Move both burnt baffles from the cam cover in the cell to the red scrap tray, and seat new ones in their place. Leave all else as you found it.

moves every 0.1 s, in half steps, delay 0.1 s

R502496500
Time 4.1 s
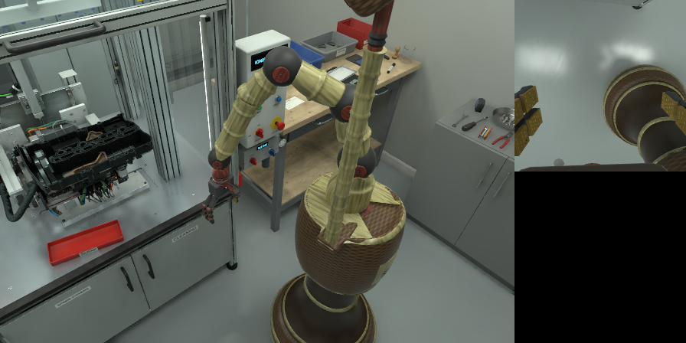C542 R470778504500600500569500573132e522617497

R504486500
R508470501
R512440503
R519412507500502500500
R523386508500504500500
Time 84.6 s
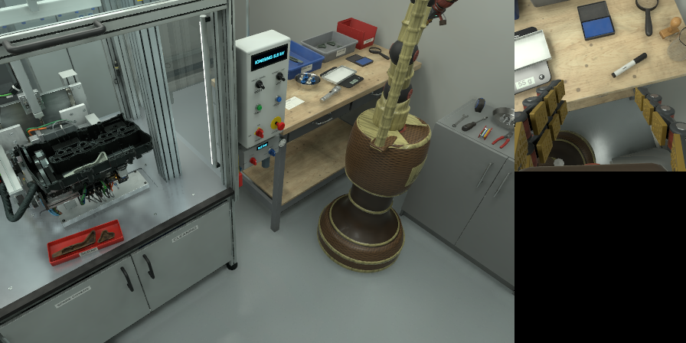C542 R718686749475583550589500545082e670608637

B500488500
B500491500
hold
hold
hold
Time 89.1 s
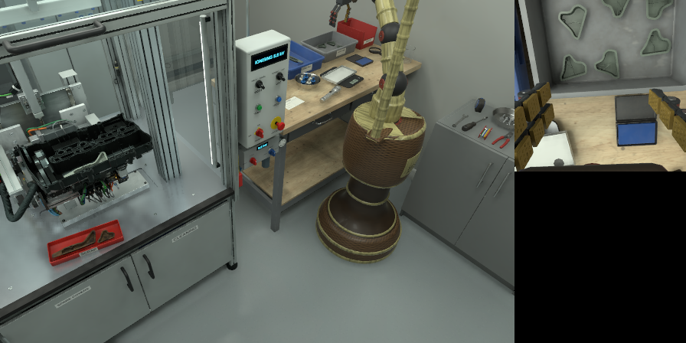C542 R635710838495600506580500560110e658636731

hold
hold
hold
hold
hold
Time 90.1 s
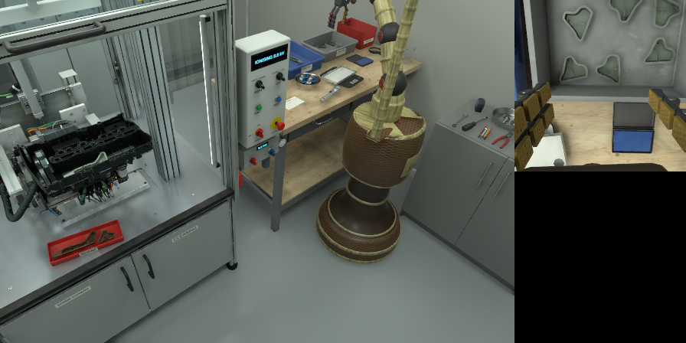C542 R633713840495600505572500569110e656638733

R454552523498434498500
R454556525500430496500
R454556525502430496500
R452556524502430498500
R454554523502432498500
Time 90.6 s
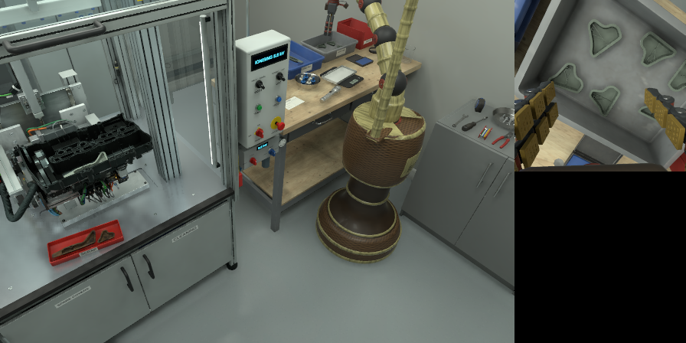C542 R620729848498600500517501599094e648655746

R460548523502438498500
R465542519502446498500
R475530512502460498500
R482518505502474500500
R492506501502488500500
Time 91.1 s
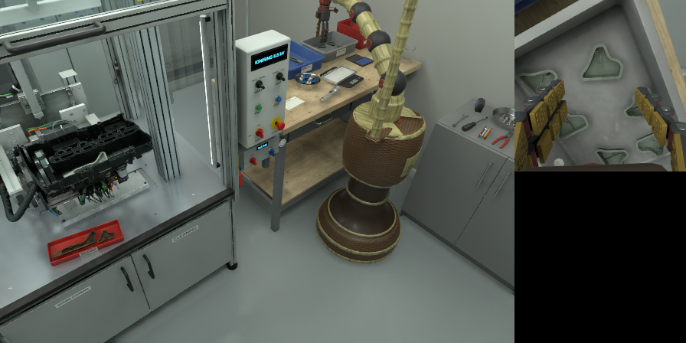C542 R611740853500600499470501595082e642668752

hold
hold
hold
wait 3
R501494492
hold
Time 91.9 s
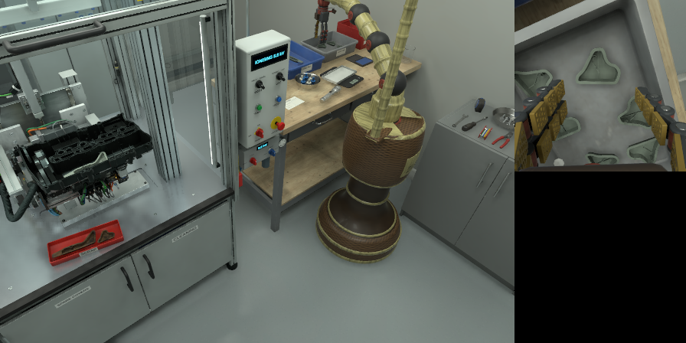C542 R610741854500600500467500594082e642668752

hold
hold
R500498496
hold
R500498494
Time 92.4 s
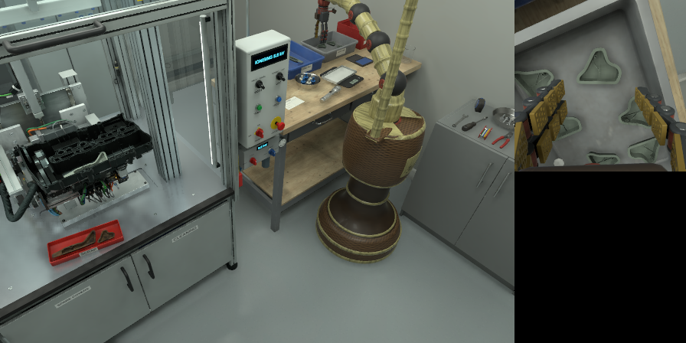C542 R610741853500600500467500594082e642668752

R502504494
R502514494
R502528494
R500538496
R500546496
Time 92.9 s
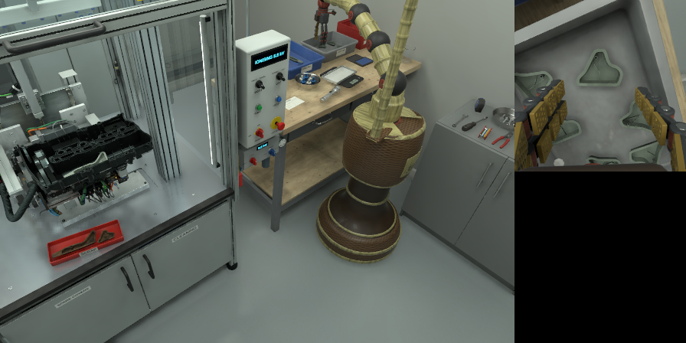C542 R610745853500600500467500594082e642669752

R502548494
R502546494
R502536496
R500526496
R500518496
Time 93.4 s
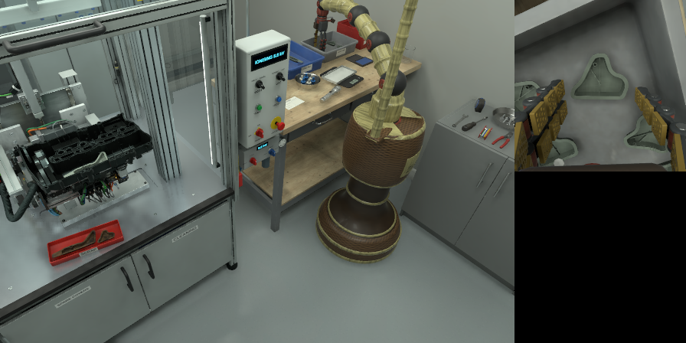C542 R611757853500600500467500594082e641671753

R500508496
R502502496
hold
hold
R500496496500498500481
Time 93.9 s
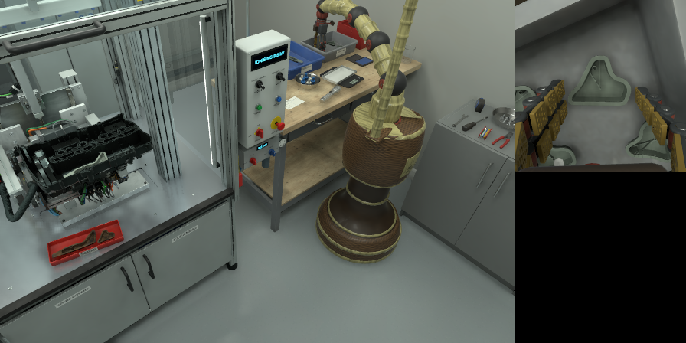C542 R611759853500600500467500594082e641672753

hold
R500496496500500500500
hold
hold
hold
